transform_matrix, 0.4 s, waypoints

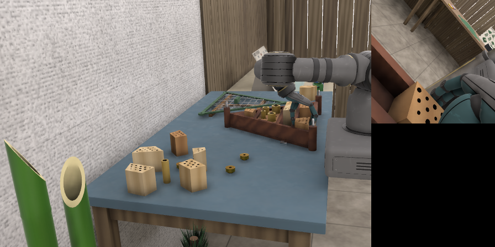R 259 -209 74, 0 1 -100, -100 -2 0, 42, tips 12 10 105, 20 65 105, 5 65 105. Base. Camera 159 1156 491, 35 -89 -28, -94 -35 -8
matrix: 0.016 -1.000 0.002 0.259 -1.000 -0.016 0.012 -0.209 -0.012 -0.002 -1.000 0.074; gripper: 0.042; thumb: 0.012 0.010 0.105; index: 0.020 0.065 0.105; middle: 0.005 0.065 0.105
base: 0.000 0.000 0.000

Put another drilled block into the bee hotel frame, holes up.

matrix: 0.042 -0.999 0.002 0.262 -0.999 -0.042 0.013 -0.205 -0.013 -0.003 -1.000 0.092; gripper: 0.047; thumb: 0.012 0.008 0.105; index: 0.020 0.068 0.105; middle: 0.005 0.068 0.105
